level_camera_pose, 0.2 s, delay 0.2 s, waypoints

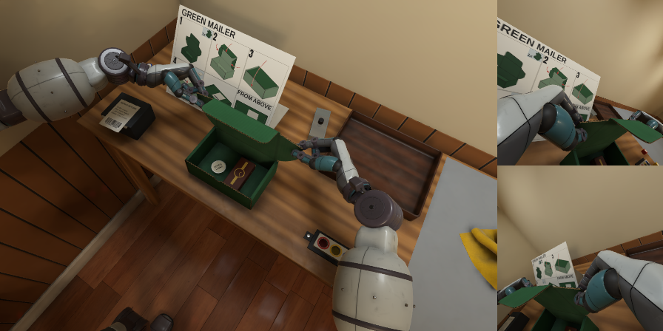R 153 655 409, -82 42 39, 42 -1 91, 0, tips 21 52 153, 25 69 154, 9 55 79. L -117 661 584, 68 42 -60, -66 -1 -76, 0, tips 23 -48 152, 28 -65 155, 9 -56 78. Camera 832, 3 87 49, 100 -3 0
R538664352418542539542499591000t500500500i500500500m500500500 L471665396568542440434499424000t500500500i500500500m500500500

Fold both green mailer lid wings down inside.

R538664352418542539542499591001t503522491i504479491 L470665396568543440434500425000t503479492i501522490
